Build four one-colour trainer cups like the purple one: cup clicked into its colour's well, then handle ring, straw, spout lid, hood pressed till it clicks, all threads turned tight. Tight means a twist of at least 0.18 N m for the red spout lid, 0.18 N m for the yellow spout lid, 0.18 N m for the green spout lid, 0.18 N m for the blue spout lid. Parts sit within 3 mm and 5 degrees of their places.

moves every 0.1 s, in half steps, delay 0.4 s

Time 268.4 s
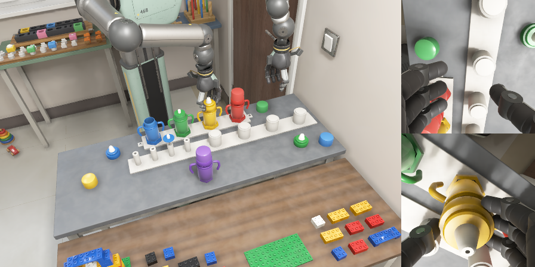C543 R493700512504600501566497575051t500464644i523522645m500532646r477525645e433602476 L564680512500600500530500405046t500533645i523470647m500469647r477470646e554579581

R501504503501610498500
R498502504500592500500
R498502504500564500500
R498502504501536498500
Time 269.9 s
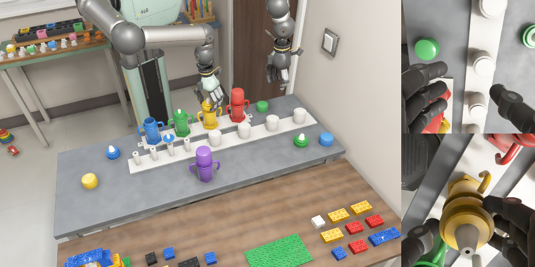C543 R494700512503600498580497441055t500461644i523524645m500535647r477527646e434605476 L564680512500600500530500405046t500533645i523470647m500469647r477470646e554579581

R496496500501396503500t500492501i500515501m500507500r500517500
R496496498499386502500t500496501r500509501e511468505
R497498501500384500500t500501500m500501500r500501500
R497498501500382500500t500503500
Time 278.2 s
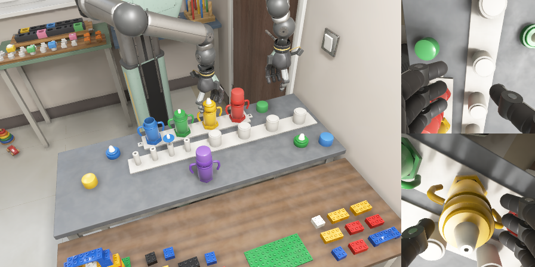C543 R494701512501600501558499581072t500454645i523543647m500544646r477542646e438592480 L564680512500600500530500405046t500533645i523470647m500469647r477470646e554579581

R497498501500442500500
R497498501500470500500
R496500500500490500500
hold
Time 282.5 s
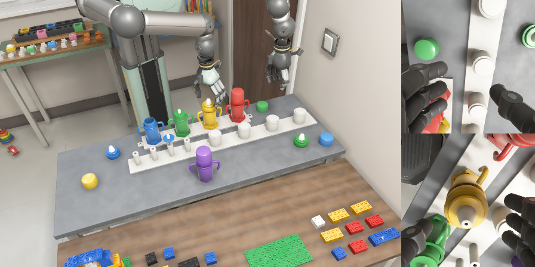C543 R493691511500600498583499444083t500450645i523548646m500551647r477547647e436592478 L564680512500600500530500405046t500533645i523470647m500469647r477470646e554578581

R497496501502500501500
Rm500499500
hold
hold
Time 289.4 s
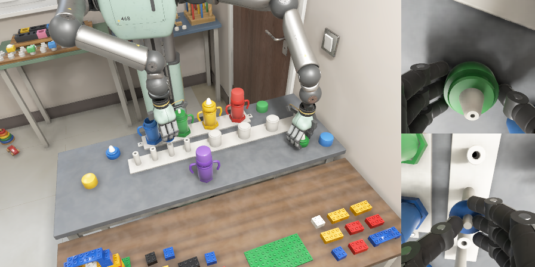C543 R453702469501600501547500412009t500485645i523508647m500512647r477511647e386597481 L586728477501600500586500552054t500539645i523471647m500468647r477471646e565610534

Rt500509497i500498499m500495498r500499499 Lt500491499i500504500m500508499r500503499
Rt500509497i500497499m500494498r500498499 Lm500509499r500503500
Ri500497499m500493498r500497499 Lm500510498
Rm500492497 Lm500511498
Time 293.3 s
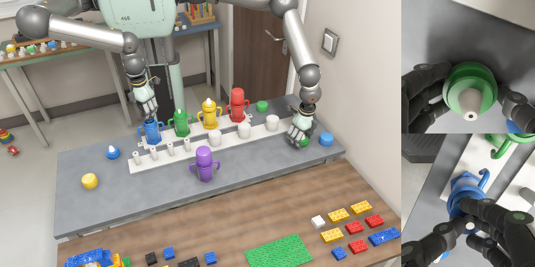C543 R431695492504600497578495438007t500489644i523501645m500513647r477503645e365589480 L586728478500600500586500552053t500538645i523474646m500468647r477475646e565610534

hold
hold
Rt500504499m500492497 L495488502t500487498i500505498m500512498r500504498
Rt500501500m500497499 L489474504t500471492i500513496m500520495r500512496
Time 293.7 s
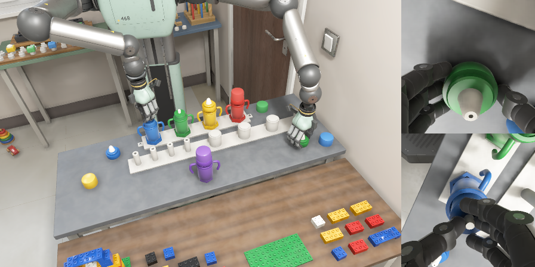C543 R431698492504600497578495438007t500489644i523501645m500513647r477503645e365591480 L586728478500600500586500552053t500538645i523474646m500468647r477475646e565610534

Rt500499500m500501500 L470448507500498500500t500456482i500521493m500529492r500521493
Ri500501500r500501500 L443424512500496500500t500452478i500523492m500532490r500523492
Ri500502500m500501500r500502500 L408406519500494500500t500452477i500524491m500534489r500524491
Rt500499500m500501500 L381396523500492500500t500453478
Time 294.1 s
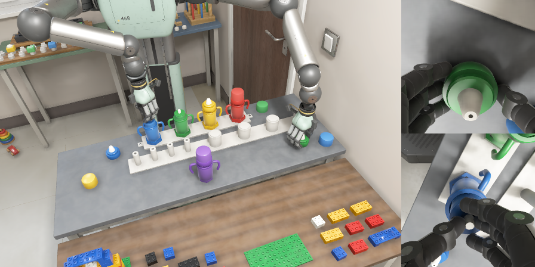C543 R431698492504600497578495438007t500488644i523501645m500513647r477503645e365591480 L586727478501600500586500551053t500538645i523475646m500468647r477475646e566610535

Rt500497499i500504500m500503499r500504500 L371394525500492500500
R497498501t500493500i500510501m500506499r500510501 L364396526502490501500
R497490501500498500500t500490500i500517501m500508499r500514501 L364410526502490501500e497478492
R496476500500494500500t500488501i500518502m500509500r500516502 L364430526502490501500e492476471
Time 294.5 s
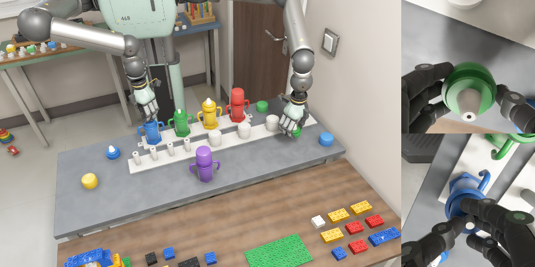C543 R431698492504600497578495438010t500487645i523501645m500515648r477504645e365591480 L573712480501600500584500554050t500536644i523476645m500468647r477476645e570603544

R488454496500478500500t500487500i500517501m500510500r500515501 L363458528502490501500e483474449
R480440495499456502500t500487500i500515501m500511500r500514501 L361478527502490501500e473466428
R470444489497432501500t500487500i500514500m500512500r500513500 L361490527501490503500e463462417
R459460484498410504500t500487500i500513500m500512500r500513500 L360498529501490503500e456470409
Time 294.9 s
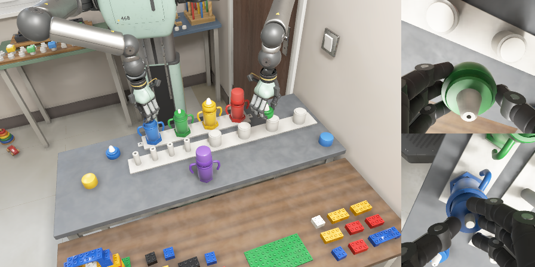C543 R431697492504600497579495438020t500482645i523510645m500520647r477513646e365590480 L545691485501600499580500559050t500536644i523476645m500468647r477477645e571599549

R454478484498398504500t500487500i500512500m500512500r500512500 L360500529501490503500e443480400
R454492484498396504500t500487500i500512500m500512500r500512500 L364500526501490503500e422468392
R453498481498394504500t500487500i500512500m500512500r500512500 L364500526502490501500e405466386
R453500481498394504500t500487500i500512500m500512500r500512500 L366498527500490500500e395480392
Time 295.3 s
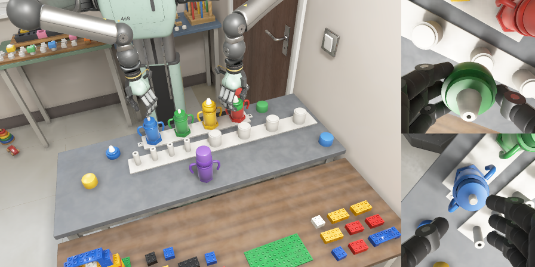C543 R427686491504600497594495466047t500468645i523530647m500532647r477530647e360580482 L515685490501600499576500565050t500536644i523476645m500468647r477477645e566592536

R454500484498394504500t500490500i500510500r500510500 L377502526499492502500e393496411
R454500484498394504500 L397508522499494502500e407504431
R457502483499392502500t500497500 L429526516499494502500e428520451
R457510483501396503500t500499500 L464542509
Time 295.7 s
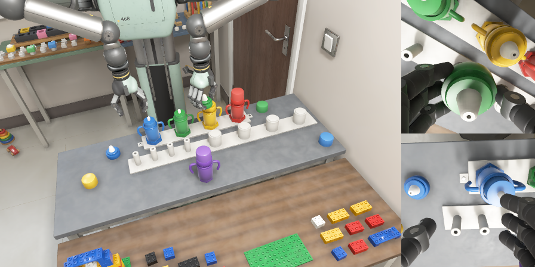C543 R417683486503600498590498543075t500454645i523544647m500546647r477544647e351574485 L485685496501600500571499571050t500536644i523476645m500468647r477477645e549585512

R457532483500394504500e485502504 L488540505
R458554481498392504500e493516496 L499528502
R458576481499394502500e499532488 L502512501
R456590485500396500500e501548485
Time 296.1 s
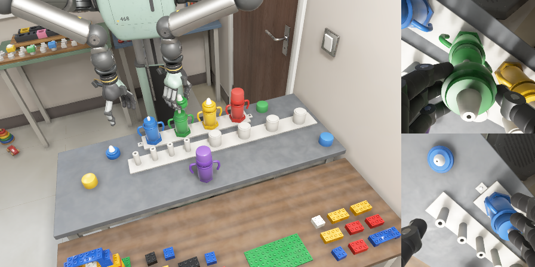C543 R407684482502600498531501595092t500445645i523553647m500554647r477553647e344570488 L463688500501600500567500574050t500536644i523476645m500468647r477477645e528586495

R458592486500402500500e485574486
R466580487500416500500e466592492
R477552493499444502500e467576499
R487528498497470501500e474548503
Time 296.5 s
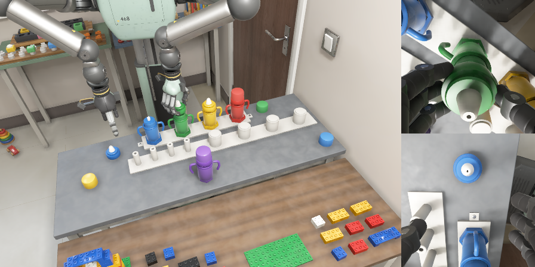C543 R398695477501600499453501588092t500445645i523554647m500554647r477554647e342573488 L461695501500600500567500575050t500536644i523476645m500468647r477477645e525591493

R497510501498486499500e487524503
R499500502500496500500
R501498503 L501500503
hold
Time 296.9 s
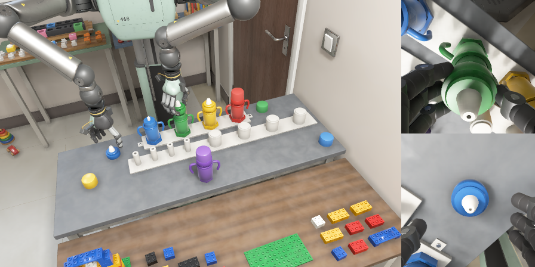C543 R390713474500600500411500546092t500445645i523554647m500554647r477554647e337590486 L461695500500600500567500575050t500536644i523476645m500468647r477477645e526591493

hold
hold
R504498502 L501500503
hold
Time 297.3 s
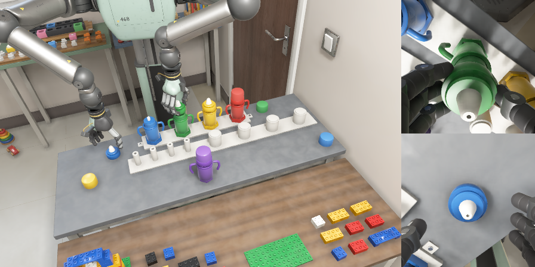C543 R389714474500600499408500540092t500445645i523554647m500554647r477554647e335592487 L461695501500600500567500575050t500536644i523476645m500468647r477477645e526591493

L501500503
hold
hold
R500522504t500502500i500498500m500499500r500499500e496526498 L500504504499500502500
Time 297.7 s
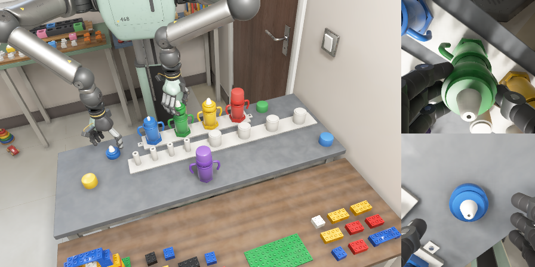C543 R390714474500600499408500540092t500445645i523554647m500554647r477554647e335592486 L461695501500600500567500575050t500536644i523476645m500468647r477477645e526591493

R500544504t500506500i500495500m500496500r500496500e494556499 L501508507498500504500
R499556502t500509500i500492500m500492500r500492500e491572504 L502516505e505508503
R499554502t500511500i500490500m500490500r500490500e489574508 L502522505e500518500
R499536502i500489500m500489500r500489500e489550508 L499516502
R499522502t500506500i500488500m500489500r500489500e495534506 L499510502500504500500
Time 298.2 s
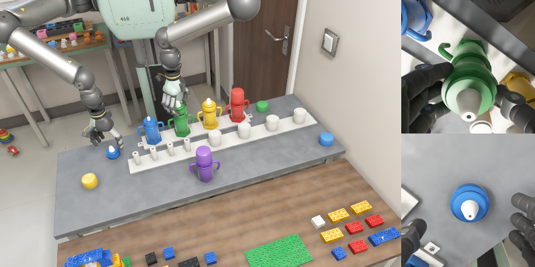C543 R390716474500600500408500540092t500445645i523553647m500554647r477553647e335595486 L461695501500600499567500575050t500536644i523476645m500468647r477477645e526591493

Rt500505500i500488500m500488500r500488500 L501504503500526500500
R501500503t500505500i500488500m500488500r500488500 L501502503500552500500
Rt500507500i500494500m500489500r500489500 L501502503500580500500
Rt500509500i500495500m500495500r500495500 L500502504499600502500e497492501
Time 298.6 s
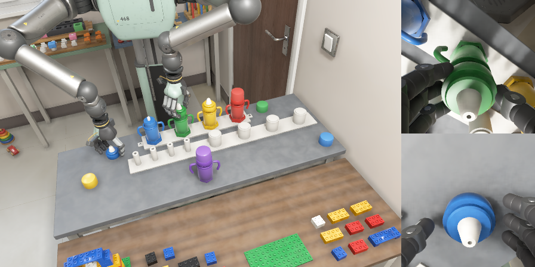C543 R390727474500600500409500540072t500454645i523543647m500544647r477544647e333609487 L461699501499600499567502575050t500536644i523476645m500468647r477476645e526595493

Rt500508499i500496499m500495499r500496499 L500502504499610502500
Rt500527493i500486497m500485496r500488497 L500502504500612500500
Rt500542483i500478493m500473492r500479493 L500502504500612500500e495488497
Rt500546478i500477492m500468489r500477492 L500502504501612503500
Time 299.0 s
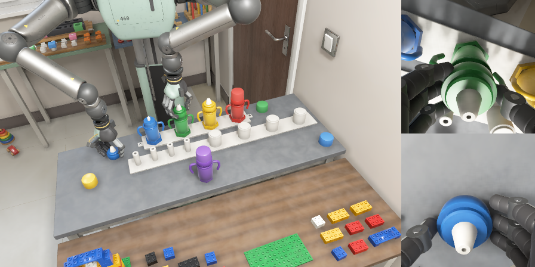C543 R390728474500600499409500540055t500459645i523530647m500532647r477530647e333611488 L461700501499600499589502546050t500535644i523476645m500468647r477476645e526594493

Rt500547477i500474491m500464487r500475491 L500504504501610503500
Rm500463487 L500502504499612502500e490488497
Rr500475491 L502502505500612500500t500454479m500535488
L502504505502610501500
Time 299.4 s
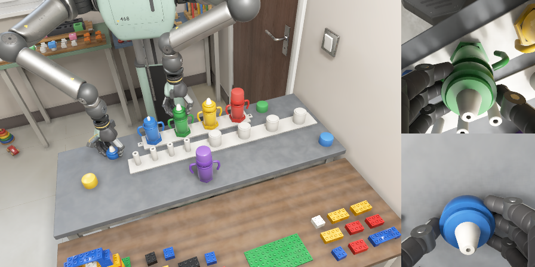C543 R390728474500600500409500540051t500465645i523525646m500533647r477525646e333611488 L461700502498600500593502464050t500535644i523476645m500468647r477476645e525591493

L503504504502612501500e488488496
L503502504501612503500
L503502504502612501500
L503504504502612501500
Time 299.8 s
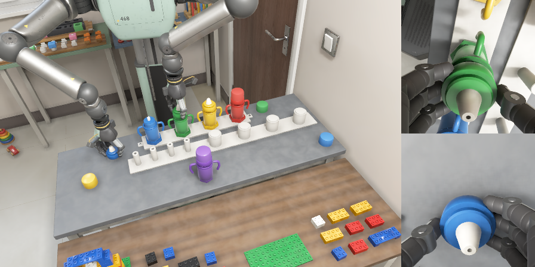C543 R390728474500600499409500540050t500465644i523525646m500533647r477524646e333611488 L462700502499600502536502407050t500535644i523476645m500468647r477476645e523589492

L503504504502612501500e495508497
L503502504500614500500
L503504504500614500500
L503504504502612501500
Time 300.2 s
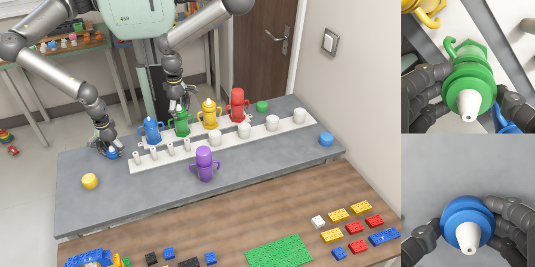C543 R390728474500600499409500540050t500465644i523525646m500533647r477524646e333611488 L462700502500600502454502411050t500535644i523476645m500468647r477476645e521586492

L503504504502612501500e504510500
L501504503500612500500
L501504503500612500500
L501504503500612500500
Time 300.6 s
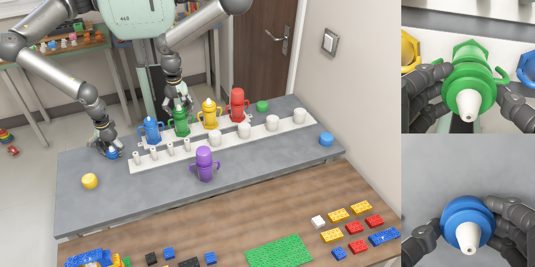C543 R390728474500600499409500540050t500465644i523525646m500533647r477524646e333611488 L462700502501600501403502475050t500535644i523476645m500468647r477477645e519585491

L501504503502612501500
L501504503502608501500
L501504503500588500500
L501502503500564500500
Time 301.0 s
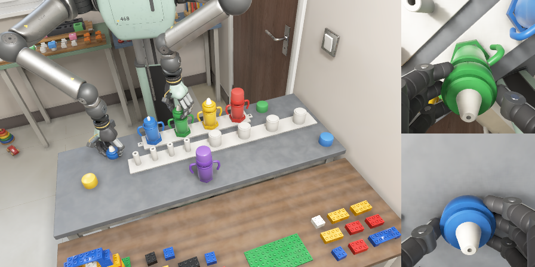C543 R390728474500600499409500540050t500465644i523525646m500533647r477524646e333611488 L462700501502600500417501556050t500535644i523476645m500468647r477477645e519585491

L501502503500534500500
hold
hold
Lt500463487i500519494m500527492r500518494
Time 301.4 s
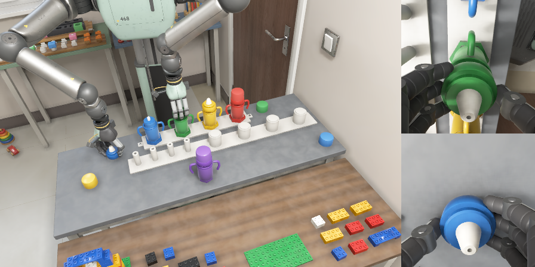C543 R390728474500600499409500540050t500465644i523525646m500533647r477524646e333611488 L462701501501600499480501598050t500535644i523476645m500468647r477476645e518584491

Lt500487498i500507499m500510499r500506499
Lt500501500i500500501m500500501r500499500
Li500499500m500499500
hold
L503502504500496500500t500500499i500499500m500499500r500499500
L503500504502474501500t500502500i500498500m500498500r500497500
L503498504503450499500t500506500i500491500m500494499r500490500
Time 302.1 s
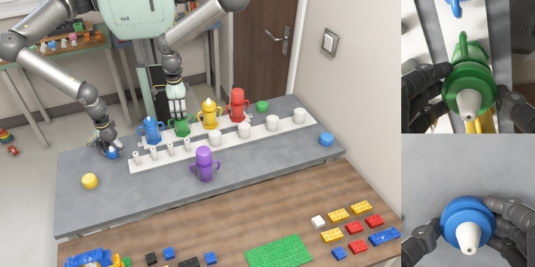C543 R390728474500600499409500540050t500465644i523525646m500533647r477524646e333611488 L462700501500600498494502600054t500538644i523475646m500466647r477475646e518583491

L501498503503422499500t500511501i500481500m500491500r500481501e504506500
L501498503500402500500t500508501i500482500m500493500r500485501
L501498503500394500500t500504500i500490500r500491500
L500498504500392500500t500499500i500498500m500499500r500498500e514514503
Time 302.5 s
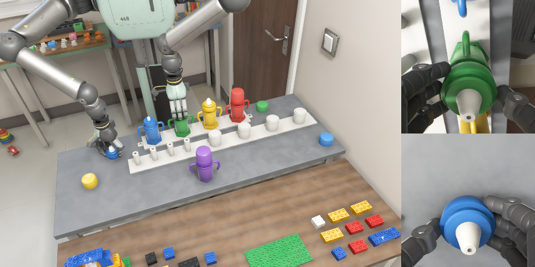C543 R390728474500600500409500540050t500465644i523525646m500533647r477524646e332611488 L462701501500600499481501598057t500539644i523473646m500464647r477473646e519584491

L499498502500390500500
L499500502500392500500
L499500502500392500500e510514503
L501498503498392499500
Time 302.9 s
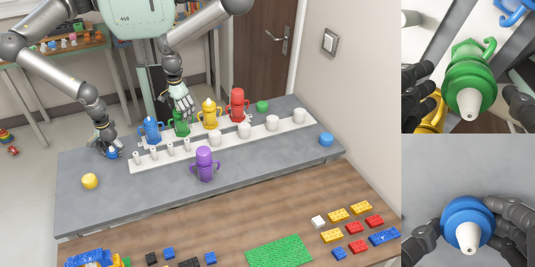C543 R390728474500600499409500540050t500465644i523525646m500533647r477524646e332611488 L462700502500600501420500559072t500547645i523456646m500457647r477457646e521586492

L501498503499390497500
L501500503501390498500e506512501
L499500502500392500500
L499498502500392500500
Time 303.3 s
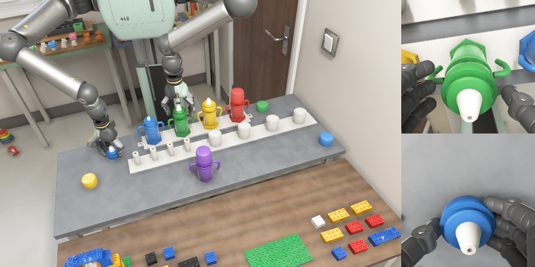C543 R390728474500600500409500540050t500465644i523525646m500533647r477524646e332611488 L462701502500600501402500481071t500546645i523456646m500457647r477457646e523589492

L501498503500390500500e507512504
L501498503500392500500
L499500502501392498500
Rt500546478m500463486 L499500502501392498500e506512501
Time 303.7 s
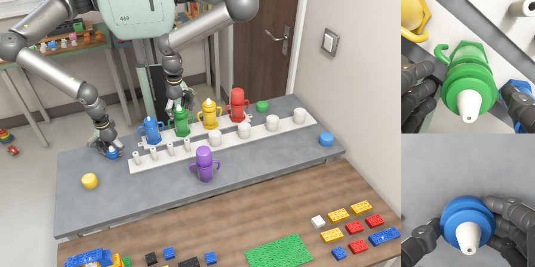C543 R390728474500600499409500540050t500465644i523525646m500533647r477524646e333611488 L462701502499600501447500415071t500546645i523456646m500457647r477457646e525592493

L499498502500390500500
L501498503500392500500
Re503504499 L501500503501392498500e504510502
L499500502501390498500
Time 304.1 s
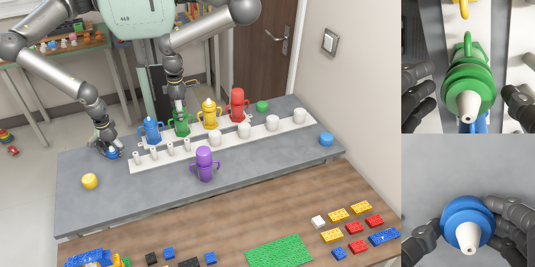C543 R390728474500600499409500540050t500465644i523525646m500533647r477524646e332611488 L462701502499600501527501404071t500546645i523456646m500457647r477457646e526595493

L499498502500392500500
L501498503500392500500e504508502
L501498503500392500500
L499498502500392500500
